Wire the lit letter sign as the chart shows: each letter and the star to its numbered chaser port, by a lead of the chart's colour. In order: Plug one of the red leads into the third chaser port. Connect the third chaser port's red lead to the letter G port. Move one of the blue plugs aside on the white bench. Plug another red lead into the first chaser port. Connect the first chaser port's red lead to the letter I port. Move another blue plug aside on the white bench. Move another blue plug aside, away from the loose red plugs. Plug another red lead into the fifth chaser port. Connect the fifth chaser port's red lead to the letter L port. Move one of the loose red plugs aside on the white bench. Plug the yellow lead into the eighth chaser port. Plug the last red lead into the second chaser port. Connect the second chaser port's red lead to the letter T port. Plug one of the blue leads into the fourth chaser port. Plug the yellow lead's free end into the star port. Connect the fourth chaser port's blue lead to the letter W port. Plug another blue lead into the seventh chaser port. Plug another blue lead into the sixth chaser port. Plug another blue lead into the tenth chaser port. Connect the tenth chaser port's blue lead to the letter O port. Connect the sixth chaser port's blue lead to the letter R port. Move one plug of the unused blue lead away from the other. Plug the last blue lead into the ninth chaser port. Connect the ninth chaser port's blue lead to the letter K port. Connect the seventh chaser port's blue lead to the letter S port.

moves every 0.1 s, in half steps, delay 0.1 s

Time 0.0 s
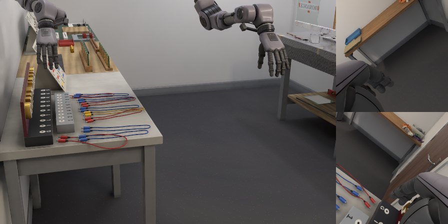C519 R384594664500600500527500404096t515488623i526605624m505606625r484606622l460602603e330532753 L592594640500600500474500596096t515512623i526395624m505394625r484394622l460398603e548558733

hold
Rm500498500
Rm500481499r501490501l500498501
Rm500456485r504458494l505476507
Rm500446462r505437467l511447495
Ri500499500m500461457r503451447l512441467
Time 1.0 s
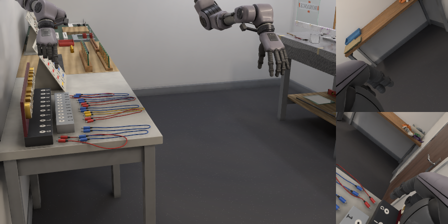C519 R384594664500600500527500404071t515488623i526604625m505543579r489540568l473537565e330532753 L592594640500600500474500596096t515512623i526395624m505394625r484394622l460398603e548558733

R505500492498496501500t500503501i499492501r500500499 L495492498498498505500
R512500481494488500500t500507501i499488501 L489482493497494514500
R522502466488480502500t500510501i499488500 L483468489495490521500
R526502454482474504500t500510501i499490500 L476456486493488528500
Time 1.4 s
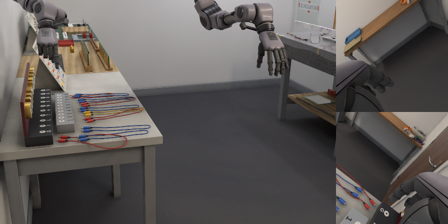C519 R385594662500600498530498405064t515491624i525596626m505543574r489540566l473538560e332535754 L591592640496600499472500596096t515512623i526395624m505394625r484394622l460398603e548557733

R534502447481474505500t500510500i499490500 L472448489493488532500
R535502445479472506500t500510500i499490500 L468444488493490534500
R538502441477472506500t500510500i499490500 L464442490494490536500
R536500442477474506500t500510500i499490500 L463442492496492536500
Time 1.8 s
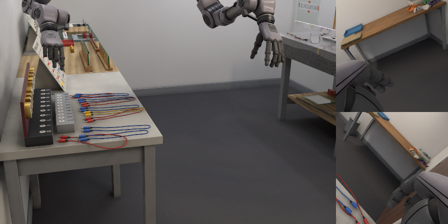C519 R391594653498599487546489412046t515503625i524584626m505543574r489540566l473537560e345549753 L585584637477597493465498594096t515512623i526395624m505394625r484394622l460398603e552555733

R539502443477476506500t500510500i499489500 L462444495497494533500
R539502443476476509500t500509500i499489500 L463442497499494532500
R541500444476476511500t500508500i500495500 L462442501502494533500
R541500444476478511500t500509500i500495500 L461440504504496533500
